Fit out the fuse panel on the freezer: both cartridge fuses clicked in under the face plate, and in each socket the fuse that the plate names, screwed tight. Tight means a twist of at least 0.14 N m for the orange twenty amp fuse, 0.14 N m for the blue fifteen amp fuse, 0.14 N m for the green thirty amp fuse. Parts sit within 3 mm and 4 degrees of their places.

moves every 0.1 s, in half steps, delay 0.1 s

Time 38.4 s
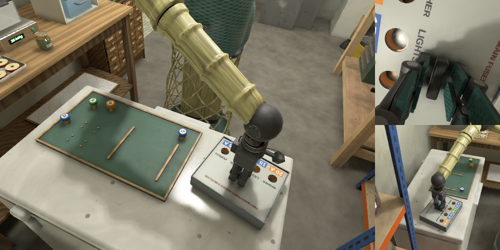C548 R550654346501600502442502419030e472549424

hold
hold
R500482500
R492464506500494500500
R467456533500472500500e447466516
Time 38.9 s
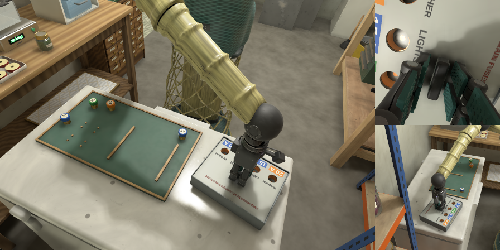C548 R550653347501600502442502419030e472549424

R441462563500450498518e409460526
R421478579498434498500e391462533
R414492588498426500500e383474537
R412498590500424500500
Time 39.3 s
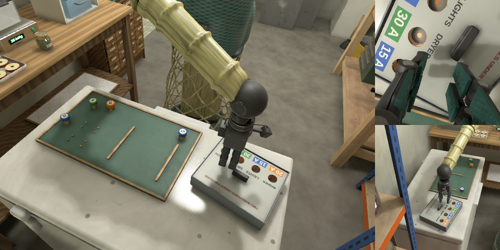C548 R539646358501600501472501404046e455540429

R412500590500424500500
R414500590500426500500e390492549
R418500588500428502500e396500548
R427500575500436502500e412502546
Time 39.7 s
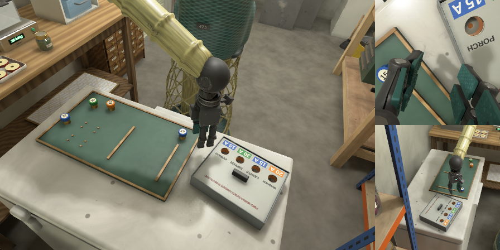C548 R520646378501600500529500404048e430536439

R442500560502450502500e432502539
R462500542502466502500
R477500523502480500500
R488502510502490500500
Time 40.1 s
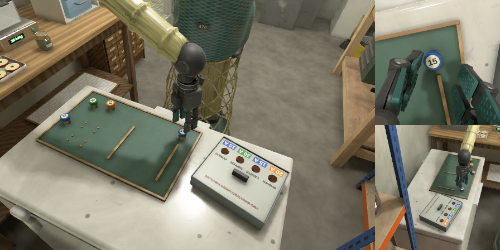C548 R507645392500600499563499422048e414536448

hold
hold
hold
R502514500500500500496
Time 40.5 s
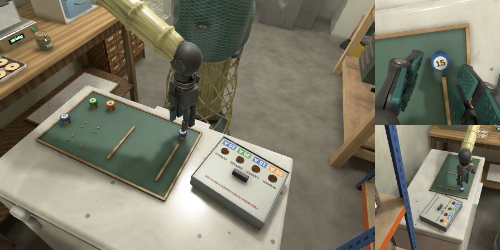C548 R506646393501600500566500425048e413537449

R504530500
R506546498e509522484
R506552498e507528482
R504542500e507524484
